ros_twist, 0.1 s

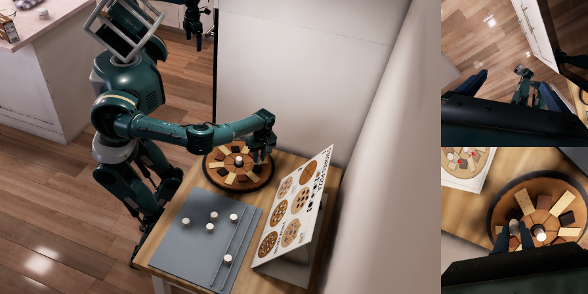R 556 -116 84, -1 0 -100, -89 -46 1, 21. L 221 444 264, 1 0 -100, 52 -85 0, 110. Base. Camera 459 -1181 1176, -4 71 -70, 100 8 3

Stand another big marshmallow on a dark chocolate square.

right_twist: {linear: {x: 0.000, y: -0.004, z: -0.040}, angular: {x: 0.00, y: 0.00, z: 0.00}}
right_gripper: {position: 0.019}
left_twist: {linear: {x: 0.000, y: 0.000, z: 0.000}, angular: {x: 0.00, y: 0.00, z: 0.00}}
left_gripper: {position: 0.110}
cmd_vel: {linear: {x: 0.000, y: 0.000}, angular: {z: 0.00}}
